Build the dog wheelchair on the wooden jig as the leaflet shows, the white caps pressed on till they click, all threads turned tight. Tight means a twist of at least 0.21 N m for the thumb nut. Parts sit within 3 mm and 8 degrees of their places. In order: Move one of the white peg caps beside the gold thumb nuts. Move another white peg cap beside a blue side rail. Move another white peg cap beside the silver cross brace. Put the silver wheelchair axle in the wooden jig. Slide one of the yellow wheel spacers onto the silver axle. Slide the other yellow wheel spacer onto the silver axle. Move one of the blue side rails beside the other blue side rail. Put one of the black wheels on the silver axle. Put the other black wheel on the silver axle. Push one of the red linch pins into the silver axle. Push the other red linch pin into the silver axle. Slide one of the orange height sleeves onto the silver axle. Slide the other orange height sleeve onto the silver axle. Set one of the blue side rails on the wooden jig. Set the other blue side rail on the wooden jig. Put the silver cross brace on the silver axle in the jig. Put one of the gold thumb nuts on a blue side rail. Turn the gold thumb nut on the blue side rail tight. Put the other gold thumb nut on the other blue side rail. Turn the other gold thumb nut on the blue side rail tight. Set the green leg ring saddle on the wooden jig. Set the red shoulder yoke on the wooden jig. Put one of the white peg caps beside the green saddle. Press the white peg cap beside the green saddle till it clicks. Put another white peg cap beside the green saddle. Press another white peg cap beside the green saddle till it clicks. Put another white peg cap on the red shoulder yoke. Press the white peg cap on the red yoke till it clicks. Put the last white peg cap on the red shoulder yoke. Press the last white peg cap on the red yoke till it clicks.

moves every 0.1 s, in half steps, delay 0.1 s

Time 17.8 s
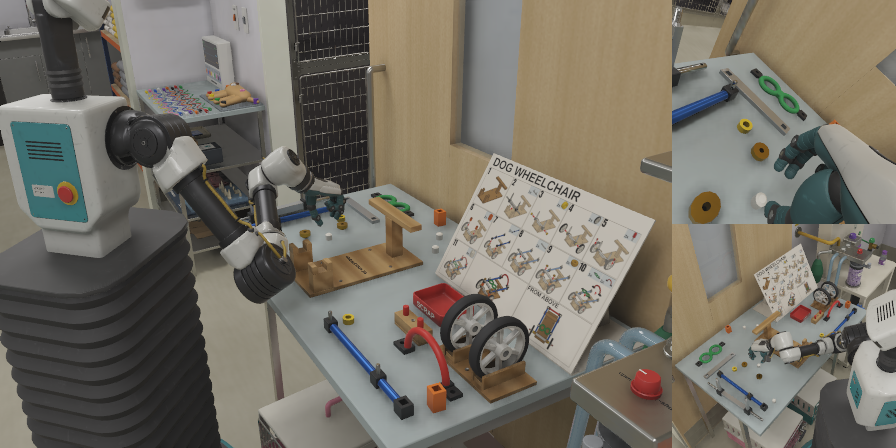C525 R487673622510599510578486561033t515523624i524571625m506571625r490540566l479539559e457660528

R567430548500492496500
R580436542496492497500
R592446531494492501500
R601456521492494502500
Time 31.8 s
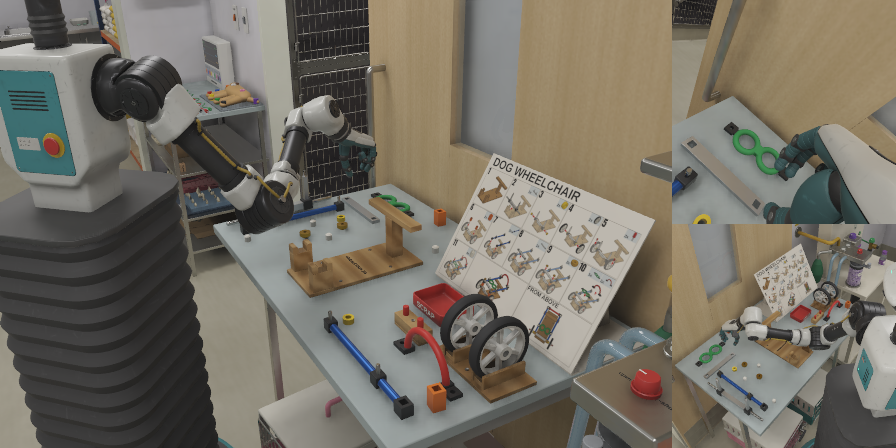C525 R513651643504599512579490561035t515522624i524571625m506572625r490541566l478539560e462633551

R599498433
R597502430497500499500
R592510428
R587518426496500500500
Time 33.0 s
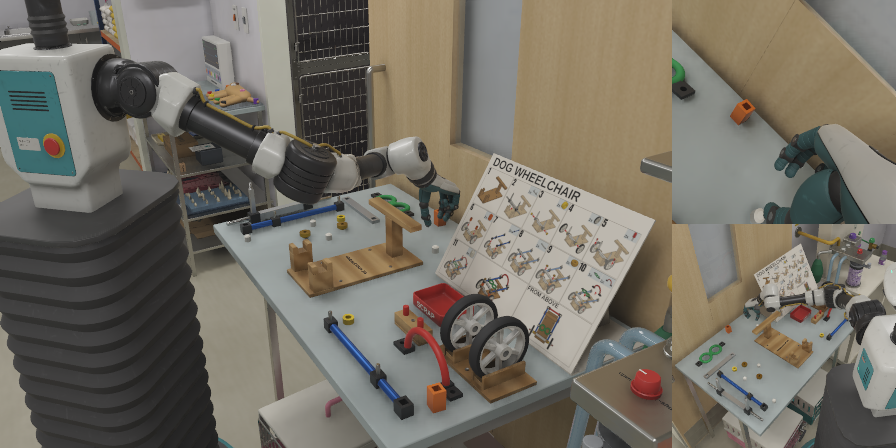C525 R553670600500600503578498562035t515522624i524571625m506572625r490541566l478539560e480606525

R491504486
hold
hold
hold
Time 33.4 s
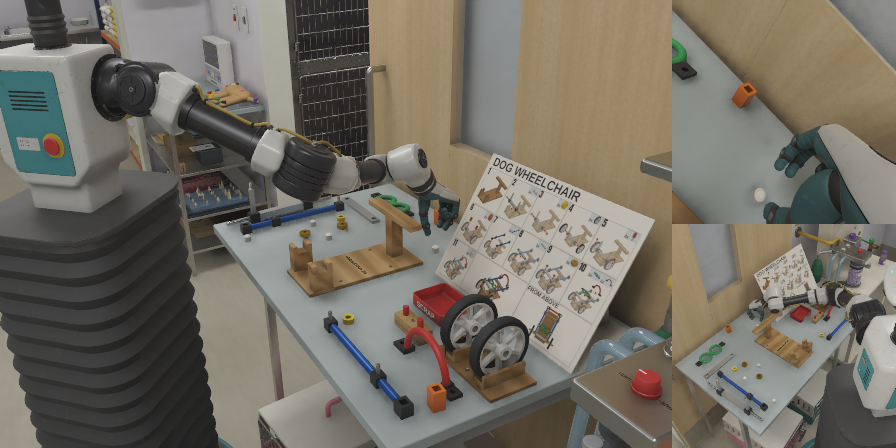C525 R552672596500600500578500562035t515522624i524571625m506572625r490541566l478539560e480604522

R497518499500502500500
R499538498
R497550499
R496544502
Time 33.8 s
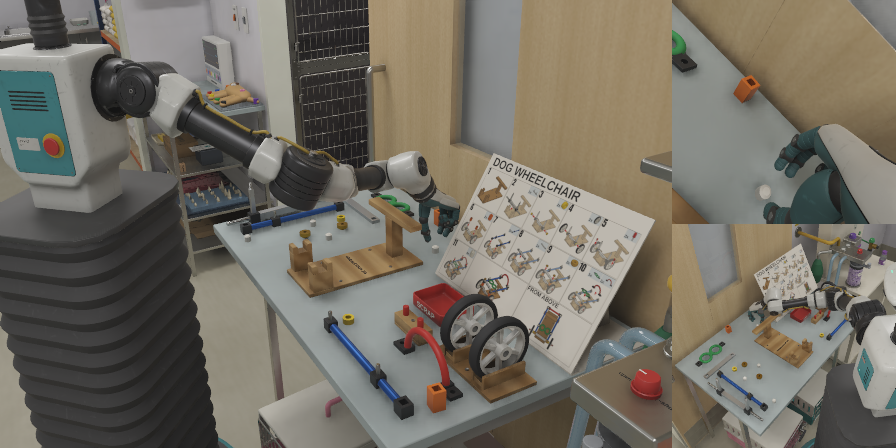C525 R553678596500600500579500561035t515522624i524571625m506572625r490541566l478539560e478609524

R496536502
R496524502
R497512499
hold
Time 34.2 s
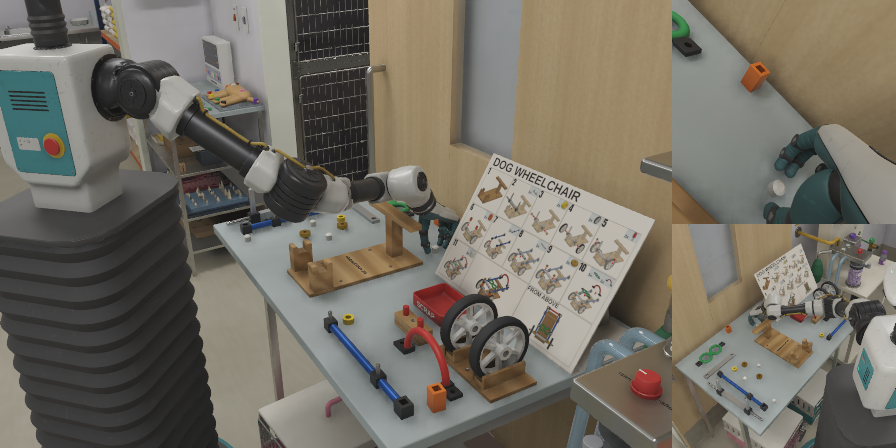C525 R552685596500600500579500561035t515522624i524571625m506572625r490541566l478539560e475616528

hold
Rt500505500i500497500m500495500
hold
Ri500497500m500495500
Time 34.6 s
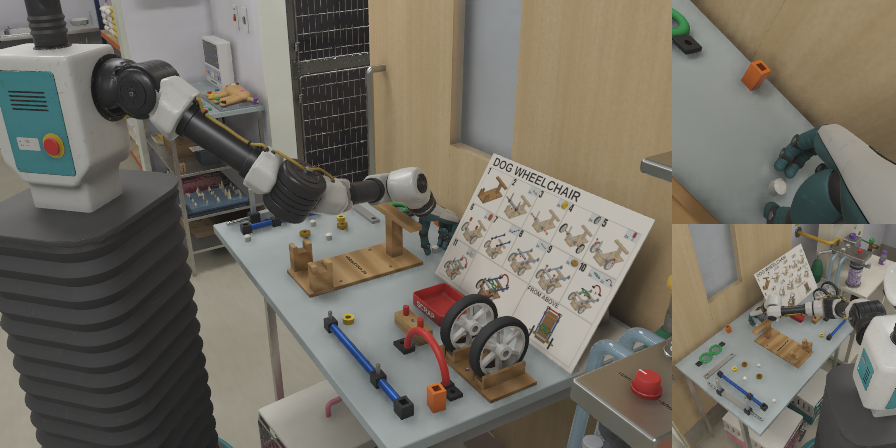C525 R553685596500600500579500561031t515524624i524570625m506570625r490541566l478539560e474617529

Rt500504500i500497500m500495500
Rt500503500i500497500m500495500
Rt500503500i500497500m500495500
Rt500503500i500497500m500495500
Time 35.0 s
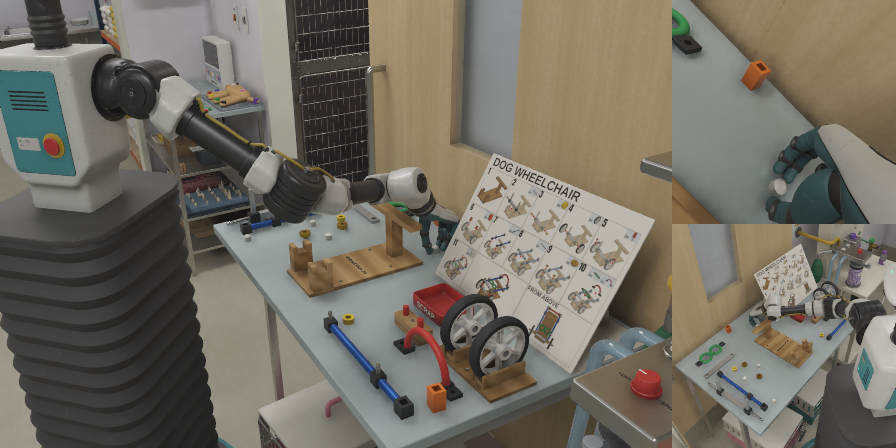C525 R553685596500600500579500561021t515529624i524566625m506563625r490541566l478539560e474617529

Rt500503500i500497500m500495500
Rt500504500i500497500m500495500
Rt500504500i500497500m500495499
Rt500504500i500497500m500494499
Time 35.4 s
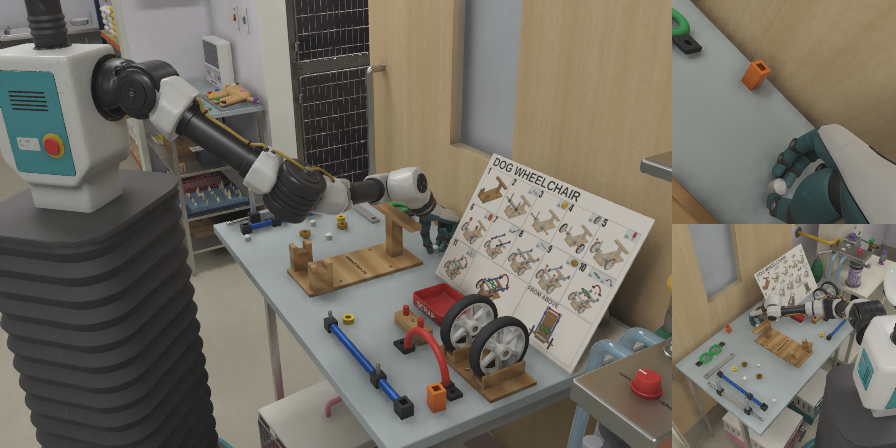C525 R553685596500600500579500561014t515532624i524563625m506558626r490541566l478539560e474617529

Rt499499500i500497501m500500499
Rt500503499i500501500m500498499
Rt500509497i500499499m500496498r500500498l501501498
Rt501515496i499496498m500493498r500500497
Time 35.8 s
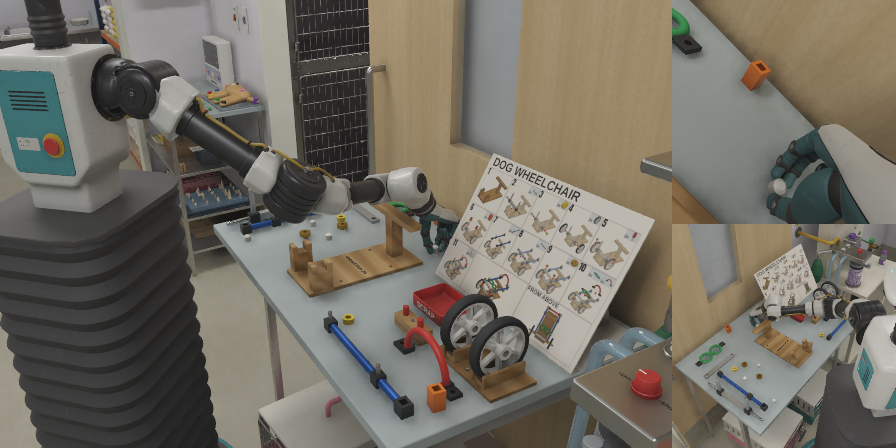C525 R553685596500600500579500561012t515532624i524561625m506557625r490541566l478539560e474617529

Rt501514496m500493497l501501497
R496494502i499494498m500493496r500500497
R496490502t499506498i499496499m500494497r500500497l500500498
R496482500l500500498
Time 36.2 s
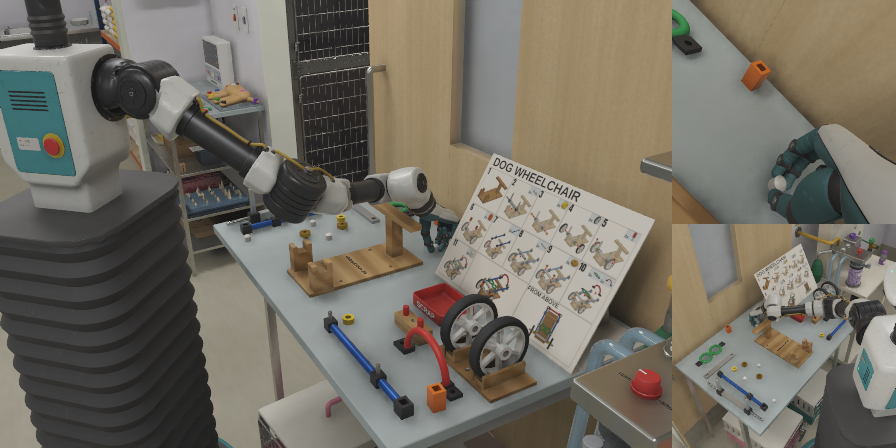C525 R552685596500600500579500561008t516536624i523561625m507556625r490541562l479540556e475617529

R497474499t499507498r500500497l500500498
R497468499m499495498l500501498
R498476501
Ri500497499r500501497l500501498
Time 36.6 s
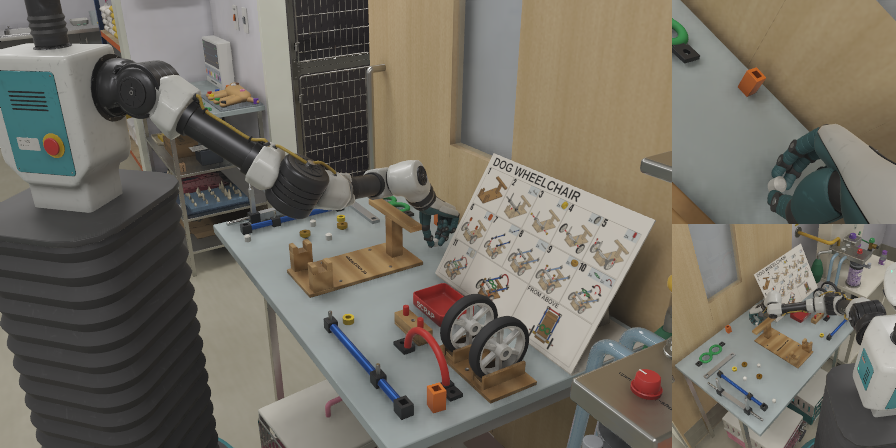C525 R552680596500600500579500561009t516535624i523561625m506556625r490540560l478541554e476613526

hold
hold
R498478514504500498500r500501498l500501498
R496460533510500498500
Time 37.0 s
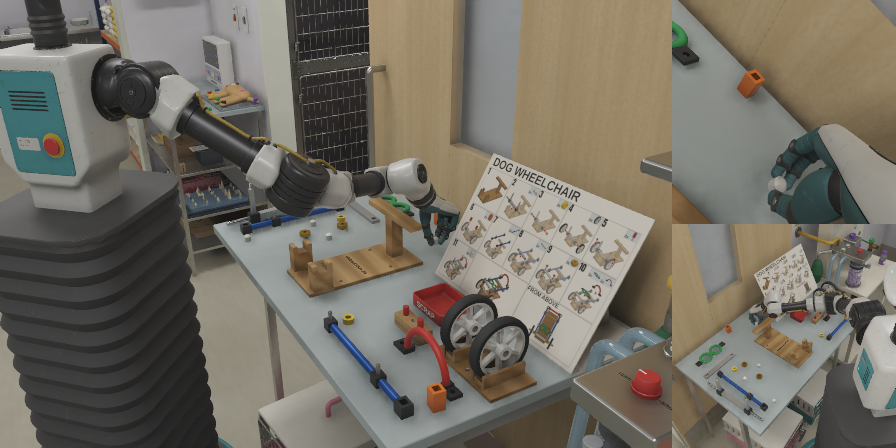C525 R552680597500600501579499561008t516535624i524560625m506556625r490541557l478541552e477613526

R483442552512498497500
R465436567513496498500
R448438573508496498500
R436448575504496500500
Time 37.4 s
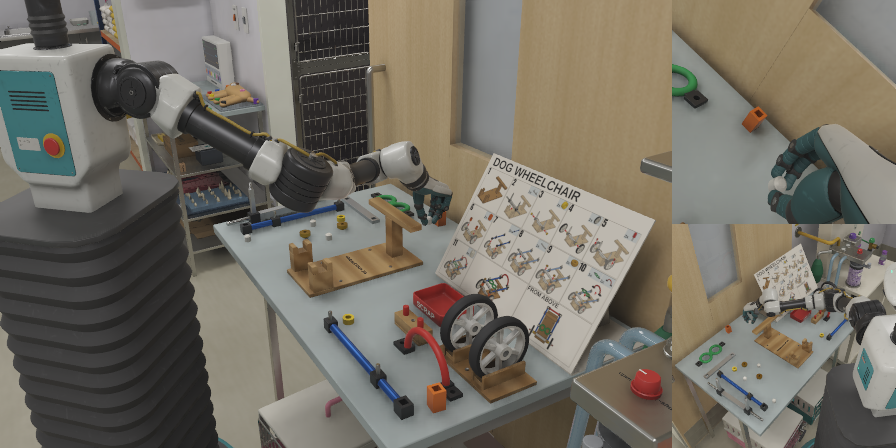C525 R547668610502600508578493563008t516535624i524560625m506556625r490542556l478542551e478611526

R427462575503496501500
R421472575
R417488573
R414502572
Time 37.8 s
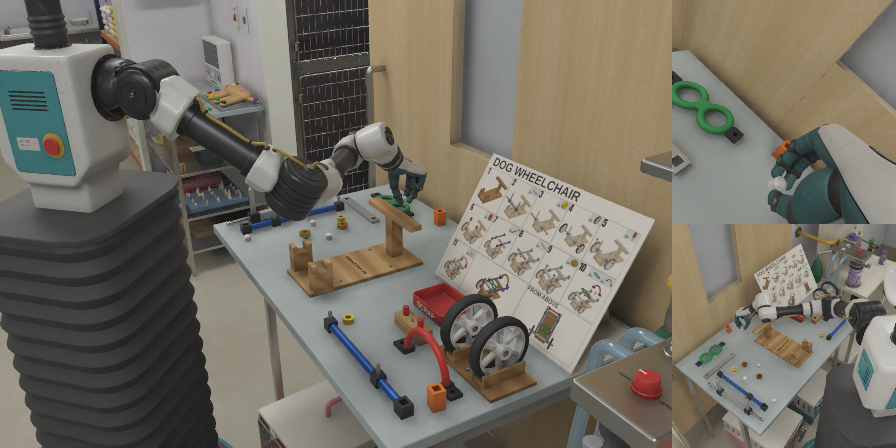C525 R534663623501600510577493564008t516535624i524560625m506556625r490542556l478542551e475617531

R413520563499502498500
R413534550495504498500
R420552518487504502500
R431558491482504504500
